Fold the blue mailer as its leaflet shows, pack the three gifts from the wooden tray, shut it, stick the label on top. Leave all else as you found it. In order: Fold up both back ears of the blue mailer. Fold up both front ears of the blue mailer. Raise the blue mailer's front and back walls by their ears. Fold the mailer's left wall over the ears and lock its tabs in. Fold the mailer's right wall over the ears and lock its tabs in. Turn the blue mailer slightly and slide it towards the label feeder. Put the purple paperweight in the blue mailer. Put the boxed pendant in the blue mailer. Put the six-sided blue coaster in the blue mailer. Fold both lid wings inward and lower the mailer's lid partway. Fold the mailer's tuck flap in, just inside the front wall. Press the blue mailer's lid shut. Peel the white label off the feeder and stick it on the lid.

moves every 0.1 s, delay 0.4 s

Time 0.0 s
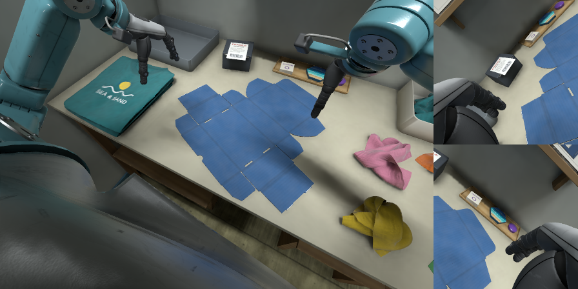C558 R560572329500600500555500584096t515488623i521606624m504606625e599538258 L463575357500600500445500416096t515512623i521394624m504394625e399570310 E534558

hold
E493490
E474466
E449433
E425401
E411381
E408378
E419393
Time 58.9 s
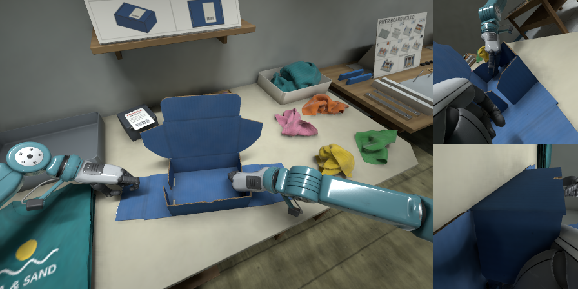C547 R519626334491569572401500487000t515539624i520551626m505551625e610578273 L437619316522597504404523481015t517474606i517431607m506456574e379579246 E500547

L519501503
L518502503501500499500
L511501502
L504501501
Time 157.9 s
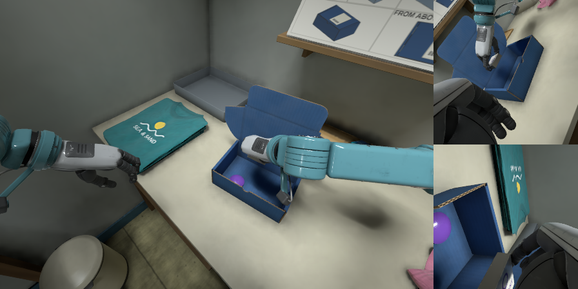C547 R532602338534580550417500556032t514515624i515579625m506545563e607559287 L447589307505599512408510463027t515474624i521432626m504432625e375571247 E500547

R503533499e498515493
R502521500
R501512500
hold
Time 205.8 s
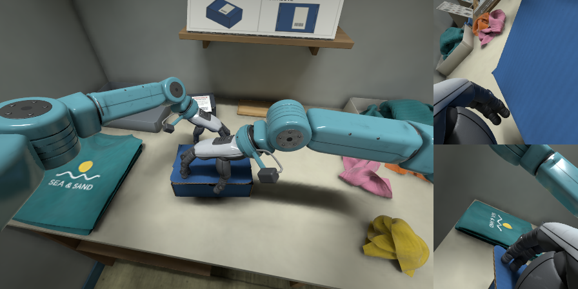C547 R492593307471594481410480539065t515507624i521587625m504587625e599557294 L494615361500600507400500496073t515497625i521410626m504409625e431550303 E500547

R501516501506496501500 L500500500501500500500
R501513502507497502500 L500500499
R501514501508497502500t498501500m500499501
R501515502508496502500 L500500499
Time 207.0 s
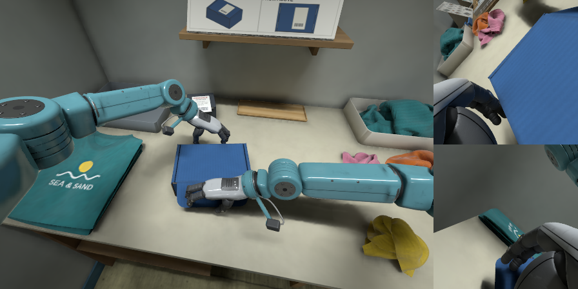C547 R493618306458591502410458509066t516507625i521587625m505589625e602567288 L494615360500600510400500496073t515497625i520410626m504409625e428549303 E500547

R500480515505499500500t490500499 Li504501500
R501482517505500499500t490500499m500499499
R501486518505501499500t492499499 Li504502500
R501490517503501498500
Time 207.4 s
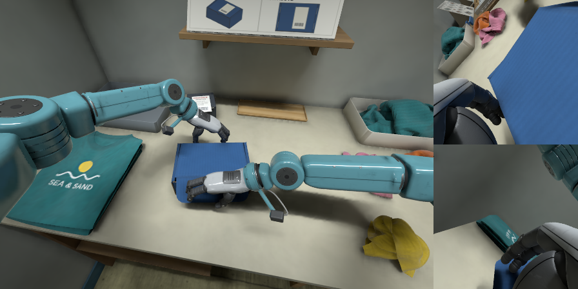C547 R493613308456590503410456503064t520507625i521587625m504586626e602563289 L494614360500600510400500495074t515497625i519408625m504409625e428549303 E500547

R501493513501501498500t496498500 L499499498501502496500
R500496508500503498500t498498500 L498495497503504488500
R500498506500505499500t499498500e499487505 L496492496504506482500i502502500
R500499505500505499500e500488504 L494491495504508480500i502502501
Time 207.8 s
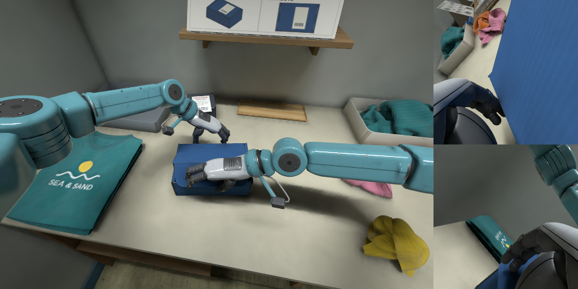C547 R493606314456589510410456500063t513509624i521587625m504587625e602560290 L494614360500600510400500495074t515497625i521408625m504409625e428549303 E500547

R501500504500505499500t499498500m498498500 L494492494505510481500i502502501
R500500503500505500500 L494493493506513482500
R500501502499506501500t499498500 L494495492505516484500i501501500
R500502502499506500500t502499500 L494497494504516487500t502499500i499501500m500501500
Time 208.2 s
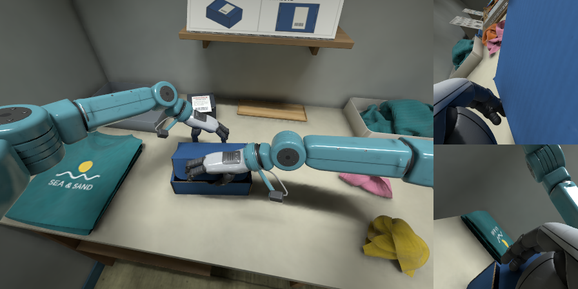C547 R493605317458590511410457502064t512508624i521587625m505588625e602557291 L494613359510599512401510498073t515497625i522409625m504409625e422553301 E500547

R500503501500506500500t503500500e501510495 L494498495503516489500t503500499i498499499m500500501
R500503501500505500500t503501500 L493498496502515490500i498498500m500500501
R500505500500505500500 L494499497502512493500t504502500m500499500
R500510499500505500500m499498501 L498501497502506499500m500500499
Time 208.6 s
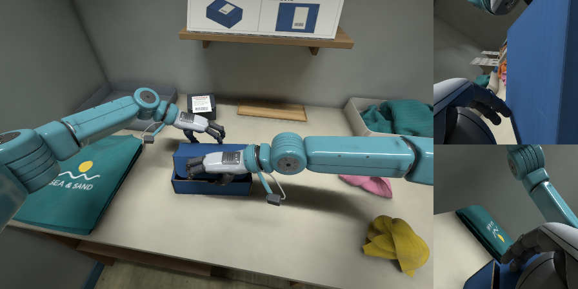C547 R493605318459590514410457509066t512506624i521587625m504587625e602557291 L493609357540590515409538518072t513497625i523411626m504409625e417562297 E500547

R500513499501504500500 L500502498502501504500t505501501
R500514499502502500500 L501502499503499507500
R500511499m499499500 L502503499503499507500
R500508499501500500500 L502502499503499507500t506499500
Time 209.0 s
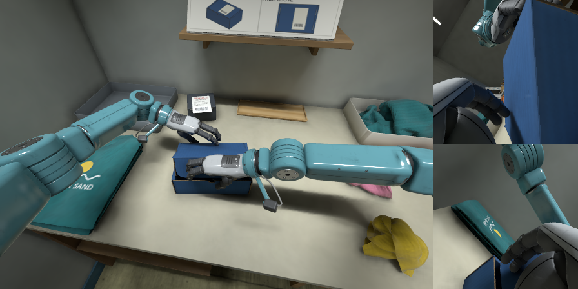C547 R493607318459590517411457515065t515506624i521587625m504586625e602562289 L491608355555583509421549538073t513497624i521409626m504409626e425565299 E500547

R500505500 L502502498503499506500
L502503498502500506500
Rm499501500 L501503499502500506500i501501500
L502504499502499505500t504498500
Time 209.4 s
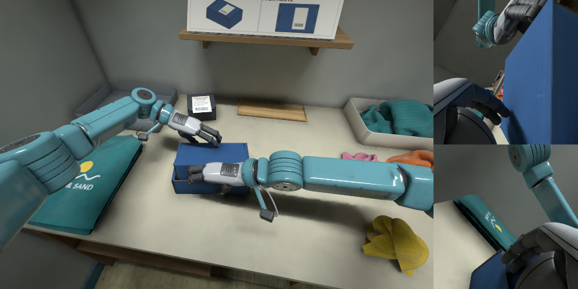C547 R493612317460589519411456516065t515507624i521587625m504586626e602568286 L491609355550586511419542541074t513498624i521409626m504409625e424563298 E500547

L501505498501499504500t504497500i502502500
Li502503500
Rm500502500
Lt503497501i503504501
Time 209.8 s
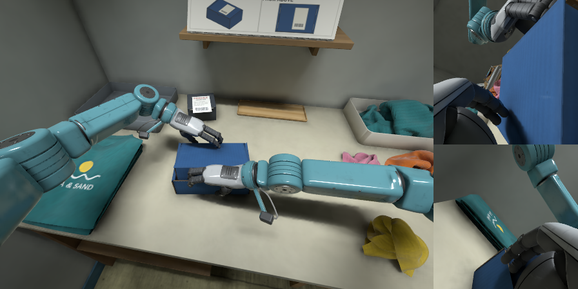C547 R493613316459589520411456516064t515507624i521587625m504585625e602569286 L492609354544589515416534543075t516499624i520408625m504409625e422562299 E500547

Li503505501
R500500501m499502500 L501505499t503499501i503503501m500498500
R500500499 L501504500t503500500i503502501m500497500
R500498497m499502500 L501502502t502500500
R500495495 L499496505i503501501
R500490493 L496490509
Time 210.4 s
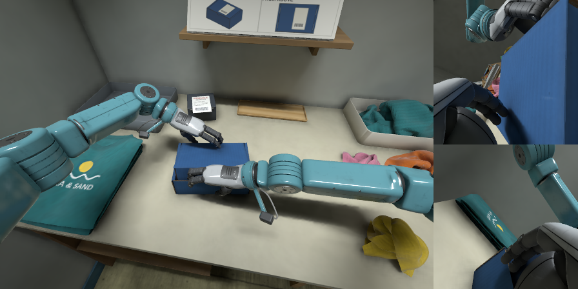C547 R493613316459589520411456516065t515507624i521587625m504586625e602569286 L492609354542589516416532543075t516499624i520407625m504409625e422562299 E500547

R500483493m501500500 L493482512t499501500
R500478494m501499500 L491479513t498501500i498499499
R500484497 L493486509i498498499
R500494499m500499500 L497494504
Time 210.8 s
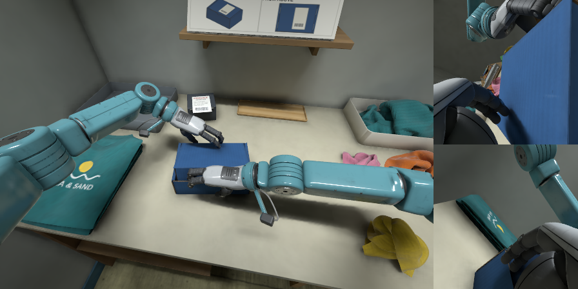C547 R493613315460589520411456516066t515507624i521587625m503588625e603570285 L491608355541590515415532543077t517499624i522408626m504406625e423561299 E500547

Lt499500500
hold
hold
R500496500499498496500 L499500502500497499500t500494500i500507500m500506500
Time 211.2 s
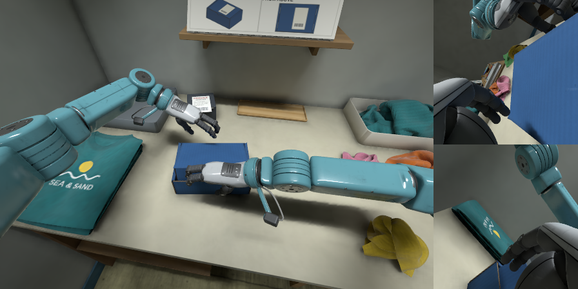C547 R493606313460589520411456516065t515507624i521587625m504587625e604568285 L488601360540590516415531543078t516500624i522407625m504406625e425556301 E500547

R499492499499497492500 L497498505499493497500t500489500i500512500m500512500
R498487498498495488500 L494497509498488495500t500488500i500513500m500512500
R498484498497494486500 L494496511497485493500t500489500i500513500m500512500
R500482503497493484500 L493495512497484492500t500490500i500512500m500512500
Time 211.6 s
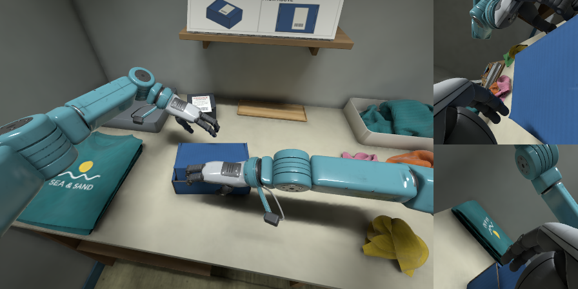C547 R493605313460589520411456516065t515507624i521587625m504587625e604568285 L488601360540590516415531543079t515500624i521406625m504406625e425556301 E500547

R502481508497493483500 L493496512497484492500t500490500i500506500m500510500
R505480516496493482500 L493495512497483492500t500491500i500505500m500505500
R507480524496493484500 L493495512496483492500t500497500m500503500
R506489531497495489500 L493495512496483492500i499500500m500499500
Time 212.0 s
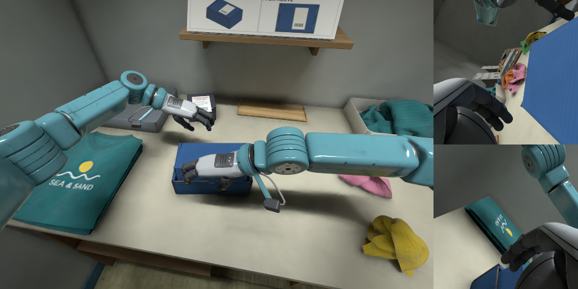C547 R493600312475596515404474510065t515507624i521587625m504587625e600558292 L486599364544587520411539526049t516486625i521423625m504421625e420558299 E500547

R504503534499497495500 L494496512497483492500t500496499i500503500m500503500e484504492
R502521524500499498500 L495496511497483492500t500498500i500501500m500501500
R501534510e495515501 L494497511497483493500t500495499i500503500
R500536500 L495497510497484492500t499500500i500499500
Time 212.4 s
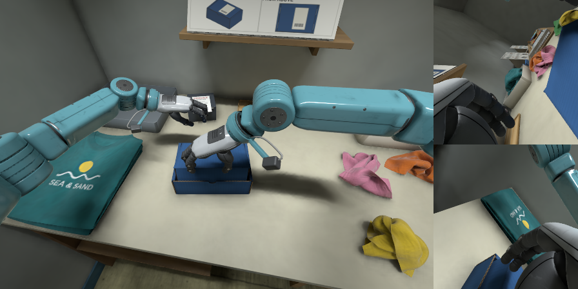C547 R496592320497600509400497501065t515507624i521587625m504587625e592543299 L483597369548584527413549502034t516478625i521429625m504429625e413562296 E500547

R500532497 L496497510497484492500i500499500
R500522498 L496498510497483492500i500499500
R500513499 L497499509497483493500
R500506499 L498500507497483493500t500501500
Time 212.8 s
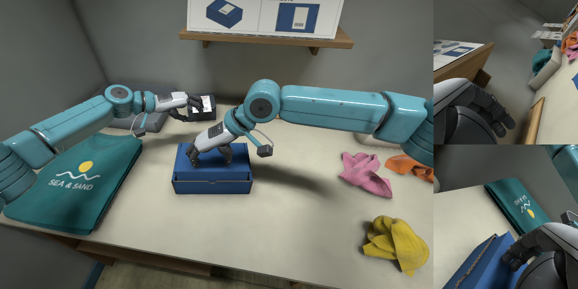C547 R497601328500600508400500499065t515507624i521587625m504587625e587546301 L481595374549580535421558478029t516475624i521431625m504430625e407563292 E500547

L499499507497483492500
R501495500 L499500506497483492500
R503486502 L499499506497483492500
R511478508 L499499505497484492500
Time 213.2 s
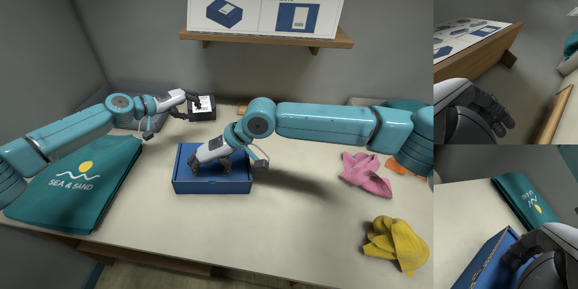C547 R497609327500600508400500500065t515507624i521586625m504587625e587551300 L479594379548576543436564458030t515476624i521430625m504430625e403565289 E500547

R521476513 L498499506497483493500
R531482519 L498501506496483493500e505488507
R538490523 L499500506496483493500
R541497525500500500500e520498490 L500501506496483493500
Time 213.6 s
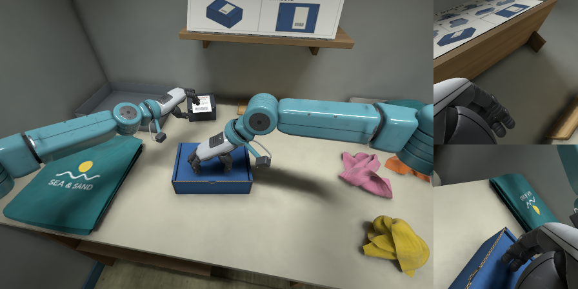C547 R498605327500600509400500499065t515507624i521587625m504587625e588550300 L479594381545573552456568442031t515476624i521430625m504430625e401561289 E500547

R541499525501500500500 L500501506497483493500
R540500524 L501503507497483493500
R536501521 L503505508497484493500
R528500517501500500500 L509514510497487494500
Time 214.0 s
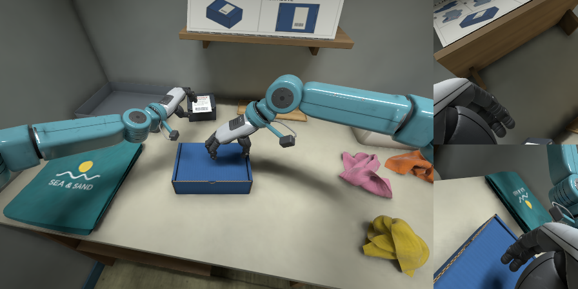C547 R511599336500600509400500499065t515507624i521587625m504587625e595547298 L478594384540571558479568430031t515476624i521430625m504430625e403556292 E500547

R519499512 L515524511498491496500
R510499506 L518530509
L516531505
R500500500 L510525502
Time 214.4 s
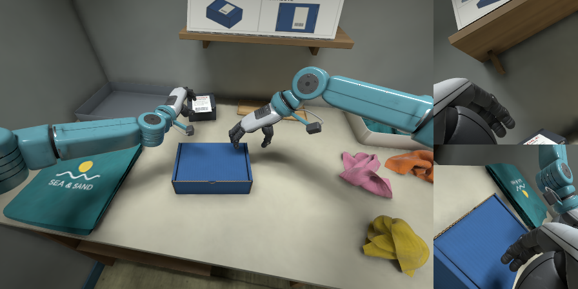C547 R525599344500600510400500499065t515507624i521587625m504587625e601547294 L478595387533570563501566425031t515476624i521430625m504430625e408557295 E500547

L506516500
L502508500
L501503500500499500500
hold
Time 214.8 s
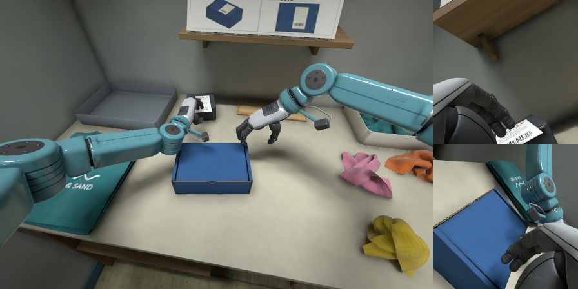C547 R531599348500599510400500499065t515507624i521587625m504587625e602548293 L485606391531570564509565424031t515476624i521430625m504430625e420565297 E500547

hold
hold
Rt500506500i500494500m500494500 L499500508500501500500
Rt500512500i500488500m500489500 L499499516
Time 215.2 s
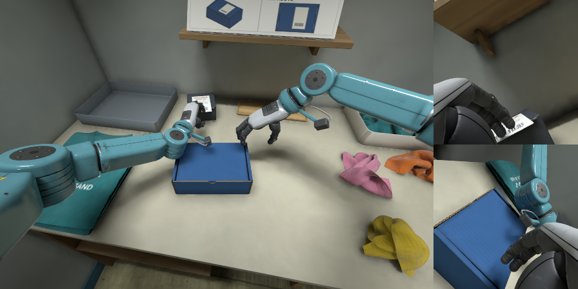C547 R530599348500599510400500499065t515507624i521587625m504587625e602548293 L486611391530570564510565425031t515476624i521430625m504430625e423568296 E500547

Rt500513500i500488500m500488500 L498499522
Rt500511500i500488500m500488500 L498500524
Rt500508500i500495500m500495500 L498501519
Rt500502500i500496500m500496500 L499501511
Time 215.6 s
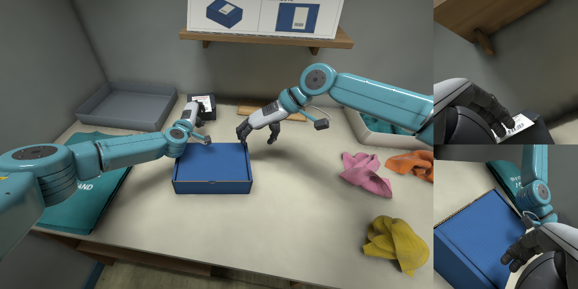C547 R530599348500599510400500499063t515508624i521585625m504586625e602548293 L486611392531570564510565425031t515476624i521430625m504430625e423568297 E500547

Rt500502500m500498500 L499500504500500499500
Rt500503499i500496499
Rt500501500i500499500
Rt500504500i500497500m500499500
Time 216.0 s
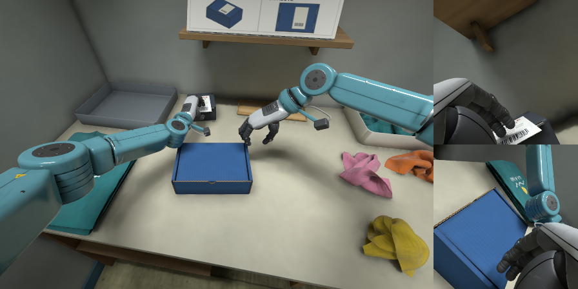C547 R530599348500599510400500499034t515522624i521571625m504572625e602548293 L485611401531570564509565424031t515476624i521430625m504430625e431568298 E500547

Rt500508498i500495499m500497499
Rt500499500i500501500m499500500 Lt500496500i500505500m500504500
Rm500501500
Lt500496500i500505500m500504500
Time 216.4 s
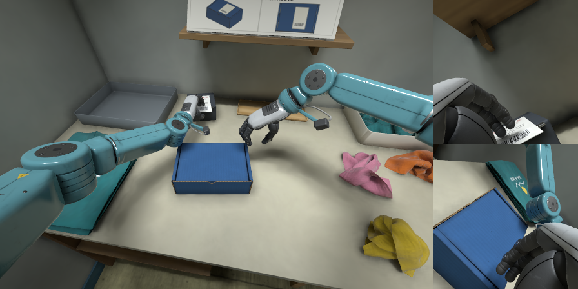C547 R530599348500599510400500499030t515524624i521568625m504570625e602548293 L485611402532570564510565424031t515476624i521430625m504430625e432568298 E500547

Lt500496500i500505500m500505500
Li500505500
Lt500497500i500505500m500505500
Lt500497500i500505500m500500501
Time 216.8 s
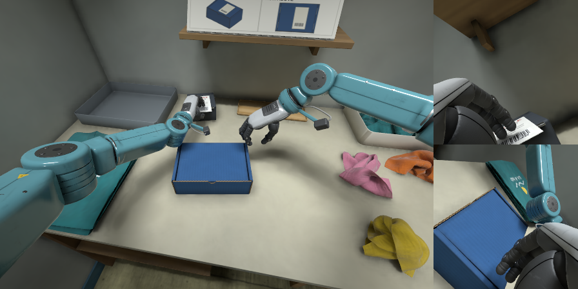C547 R530599348500599510400500499029t515525624i521568625m504569625e602548293 L485611402532570564510565424024t515473624i521434625m504434625e432568298 E500547

Lt500496500i500505500m500499500
Lt500496500i500505500
Lt500495500i500505500
Lt500495500i500506500
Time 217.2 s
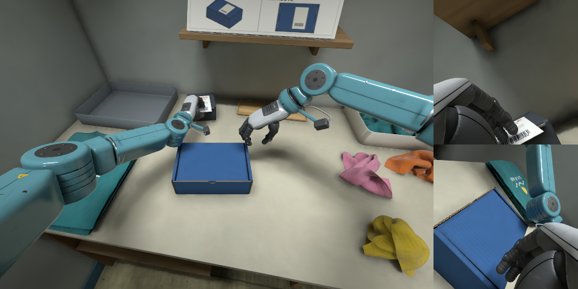C547 R530599348500599510400500499030t515524624i521569625m504570625e602548293 L485611402532570564510565424016t515470624i521440625m504438626e432568298 E500547

Lt500497499i500501499m500501499
Lt501494498i500503498m500503499
Lt501490496i499504497m500504499
L500499504
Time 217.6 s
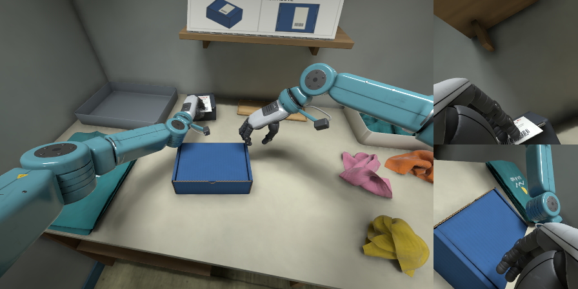C547 R530599348500599510400500499030t515524624i521569625m504570625e602548293 L485611402532570564510565424011t515468625i521446626m504436625e432568298 E500547

L499497509502500501500m500504499
L498495510504500501500i500504499
L498492506506499501500i500502499
L502490496507500501500t500499500i500501499m500499500
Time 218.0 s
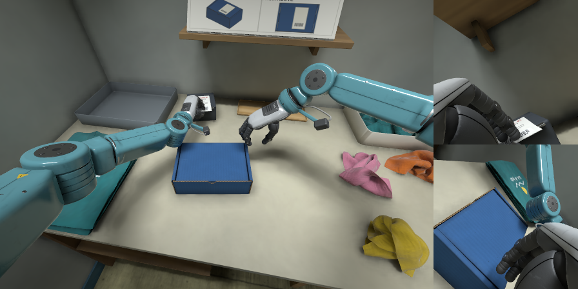C547 R530599348500599510400500499030t515524624i521569625m504570625e602548294 L485611402532570564510565424007t515465623i521448624m504438625e432568298 E500547

L501485490508500500500t500501501i500501500e487497499
L502482487508500500500t500503501i500500501
L502479485507500501500
L502478483507500501500t500499500
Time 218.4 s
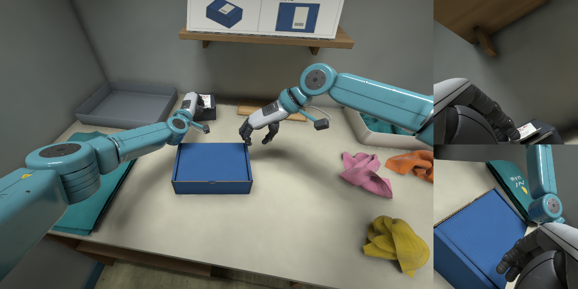C547 R530599348500599510400500499030t515524624i521569625m504570625e602548293 L485608404530566568509569429001t515461622i521449624m504441624e434569298 E500547

L502475481506500501500t501497499i500501499
L503476480506500501500t501496499m500501500
L503477480505500501500t501496499i500502499
L502480480505501500500t500496499i500503499
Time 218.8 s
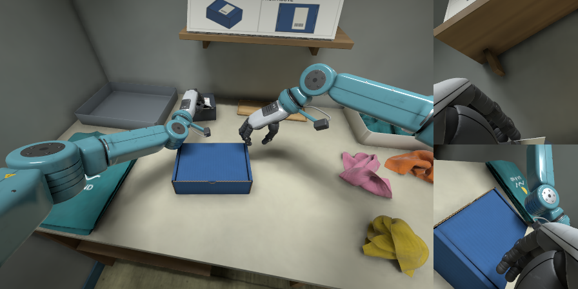C547 R530599348500599510400500499030t515524624i521569625m504570625e602548293 L485600399530559575508577437004t515463623i521449625m504440624e427567298 E500547

L502482482505501500500
L501488487t500496499i500505499m500502500
L501494494502500500500t500497500i500503499m500501500
Li500504499m500501500
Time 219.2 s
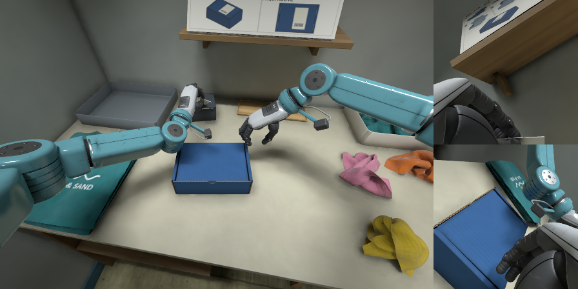C547 R530599348500599510400500499030t515524624i521569625m504570625e602548293 L486590391529553580507582443001t516461623i521449624m504440624e419566296 E500547

Lt501495499m500501500
Li499505499m500502500
L501500498i499505498
L503500489500500497500i499506498e497500499
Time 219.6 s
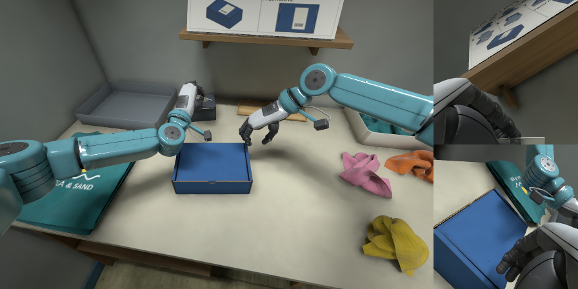C547 R530599348500599510400500499030t515524624i521569625m504570625e602548293 L487585386529549582507584447000t515461623i521450625m504441624e415565295 E500547

L505499478500500493500t501494498e494504496
L509498465500501488500e492511492
L511498455500501484500t501493498m500502500e492517489
L513498450500501482500t501492497i499507497m500502499e494520488
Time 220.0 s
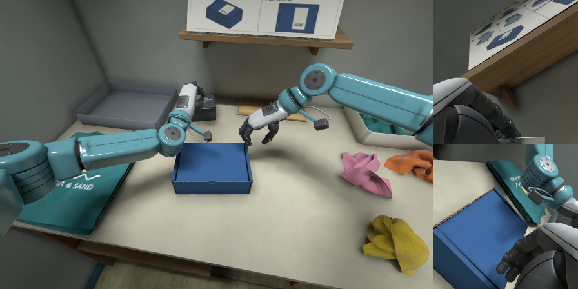C547 R530599348500599510400500499030t515524624i521569625m504570625e602548293 L487585385530549582507584447000t515461623i521450625m504442625e415565295 E500547

L514498448501501482500e498522488
L514500448501501484500e501523487
L514502448501501487500m500501500e505523488
L514506449500501492500e508522489
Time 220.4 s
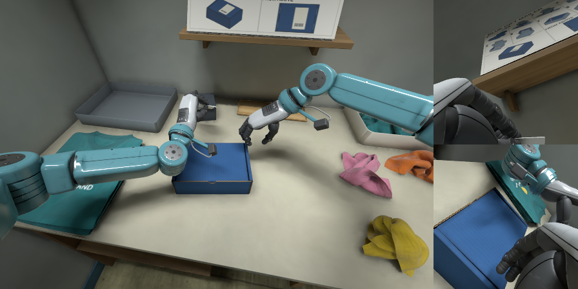C547 R530599348500599510400500499030t515524624i521569625m504570625e602548293 L491584370539543581522581446000t515460623i521450625m504443625e412569292 E500547

L514512453e510521489
L510517466e509518490
R498501500 L505521479e506514491
R489502502499500500500 L502522487500500500500t501493498i500506498e503511492
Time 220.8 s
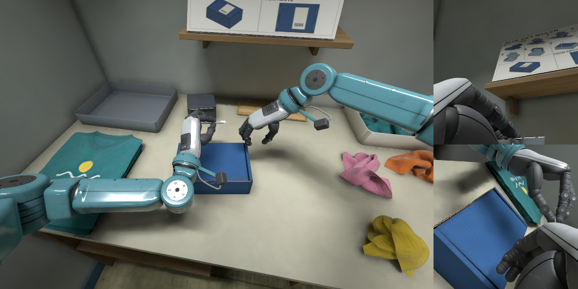C547 R530599348500599510400500499030t515524624i521569625m504570625e602548293 L497584348548533581538576447000t515460623i520451625m504443624e412578287 E500547

R477503503497500500500 L500521489498500500500t501495499i500505498m501500500e502509492
R462504504496500500500 L499522489496500500500e501509492
R453505505496500500500 L500522490495500500500e501508493
R452506506496500500500 L500522491495500500500m499500500e501507494
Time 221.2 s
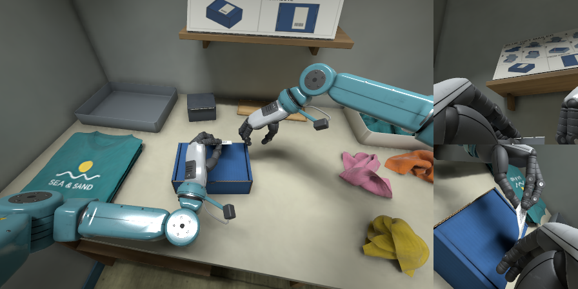C547 R530599348500599510400500499030t515524624i521569625m504570625e602548294 L501590336549533581539575446000t515460623i520451625m504444625e415585283 E500547

R458505505496501500500 L500518494495500500500
R469504503497501500500 L500514496495500500500
R479503502498500500500 L500509498
R490510500 L500504499498500500500
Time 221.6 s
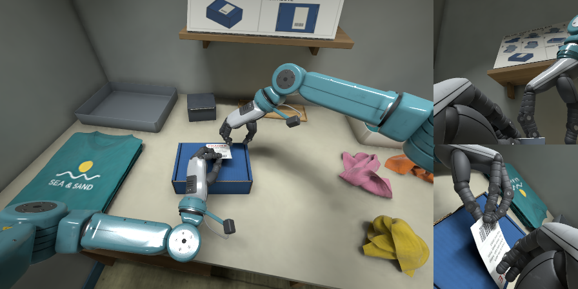C547 R514601349500600504400500499030t515524624i521569625m504570625e590549299 L501600331549537579539572442000t515460624i521450625m505443625e416589280 E500547

R496516499e496505500
R500517499 L500500500
R500512500
R501509500
